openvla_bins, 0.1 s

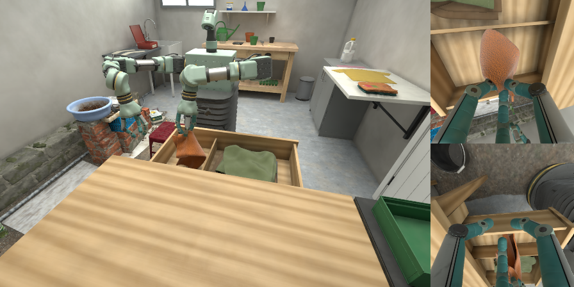R -350 -51 905, 16 84 52, 75 -45 49, 36, tips 0 -26 147, 22 13 147, -23 13 146. L -132 -47 868, -16 90 40, 20 42 -88, 5, tips 0 12 145, 7 -6 146, -10 -3 147. Base. Camera 1358, 1 -82 -57

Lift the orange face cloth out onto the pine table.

128 128 128 128 128 128 65 128 128 128 128 128 128 128 128 128 129 122 123 125 133 132 69 128 128 128 128 128 128 128 128 128 128 128 128
